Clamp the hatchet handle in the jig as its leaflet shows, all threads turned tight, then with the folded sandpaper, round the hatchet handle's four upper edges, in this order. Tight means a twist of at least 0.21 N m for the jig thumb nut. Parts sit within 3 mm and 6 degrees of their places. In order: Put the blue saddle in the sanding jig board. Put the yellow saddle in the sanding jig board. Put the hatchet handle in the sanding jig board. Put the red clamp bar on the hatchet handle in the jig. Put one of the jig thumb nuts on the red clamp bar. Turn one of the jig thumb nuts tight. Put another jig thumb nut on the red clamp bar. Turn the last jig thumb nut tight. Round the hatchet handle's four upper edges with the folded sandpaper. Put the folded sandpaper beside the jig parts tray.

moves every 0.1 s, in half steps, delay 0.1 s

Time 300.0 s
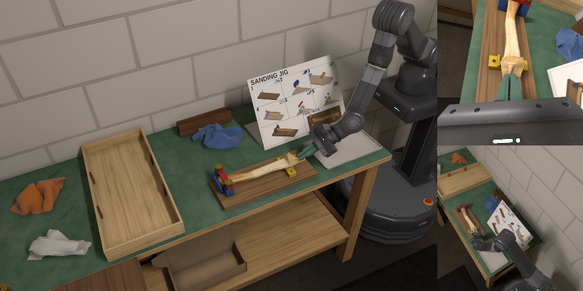C541 R559743507423564492462464585002e632627547

R467508487
R457508485
R482508495
R517508512
R539506521
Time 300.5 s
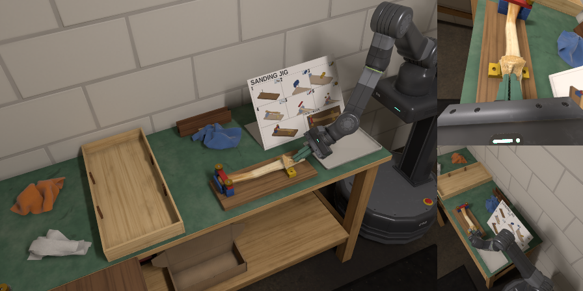C541 R553743504423564493462464585002e631629546

R545506525
R521506512
R488508497
R465506488
R457508485
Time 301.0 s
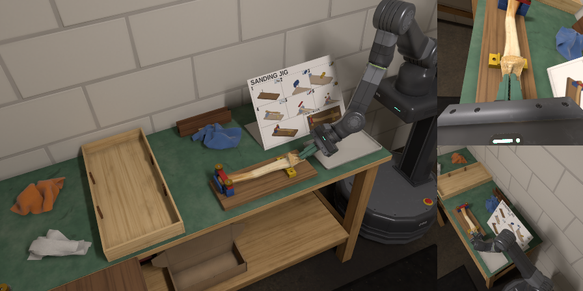C541 R556743506424564493462464585002e631628546

R482508495
R519506511
R539506521
R544506523
R521506512
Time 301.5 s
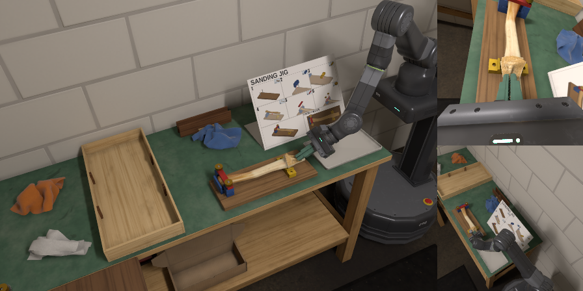C541 R557743506423564492462464585002e632627547

R488508497
R465508488
R457508485
R482508495
R516508510
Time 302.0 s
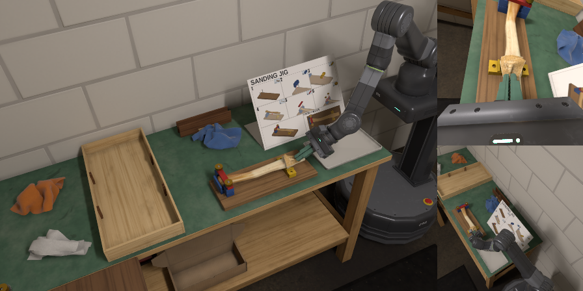C541 R553743504424564493462464585002e630629546

R538506520
R545506525
R522506514
R488506497
R465506488
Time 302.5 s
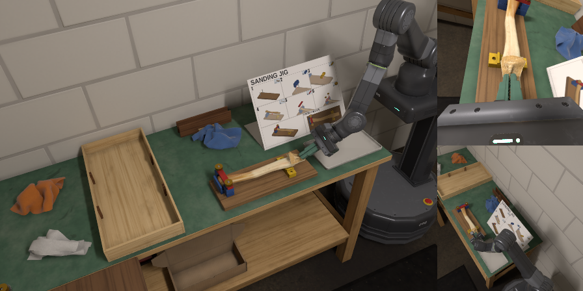C541 R558743506423564492462464585002e632627546

R459508484
R482508495
R517506512
R539506521
R544506523
